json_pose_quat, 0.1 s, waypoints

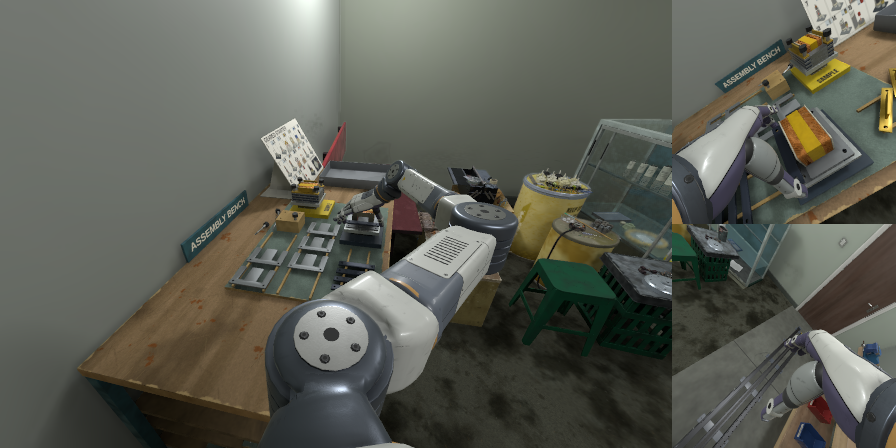R 624 1 276, 0 0 -100, 100 0 0, 96, tips 15 -12 123, 21 106 124, 4 106 125, -13 107 122, -28 104 102. L 241 850 94, 5 20 -98, 91 -41 -4, 96, tips 15 14 122, 23 -127 113, 4 -105 128, -14 -118 117, -39 -123 85. Base. Head 83 31. Camera 61 89 557, 10 85 -52, 99 -12 0
{"right": {"position": [0.624, 0.001, 0.276], "rotation": [0.000, -0.707, -0.707, 0.000], "gripper": 0.096, "thumb": [0.015, -0.012, 0.123], "index": [0.021, 0.106, 0.124], "middle": [0.004, 0.106, 0.125], "ring": [-0.013, 0.107, 0.122], "little": [-0.028, 0.104, 0.102]}, "left": {"position": [0.241, 0.850, 0.094], "rotation": [0.070, -0.835, -0.540, -0.075], "gripper": 0.096, "thumb": [0.015, 0.014, 0.122], "index": [0.023, -0.127, 0.113], "middle": [0.004, -0.105, 0.128], "ring": [-0.014, -0.118, 0.117], "little": [-0.039, -0.123, 0.085]}, "base": [0.000, 0.000, 0.000], "head": [1.450, 0.549]}

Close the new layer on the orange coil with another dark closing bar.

{"right": {"position": [0.624, 0.001, 0.275]}, "left": {"position": [0.241, 0.849, 0.094], "rotation": [0.071, -0.835, -0.540, -0.076], "thumb": [0.015, 0.008, 0.123], "middle": [0.004, -0.099, 0.129], "ring": [-0.015, -0.118, 0.118]}, "head": [1.441, 0.551]}
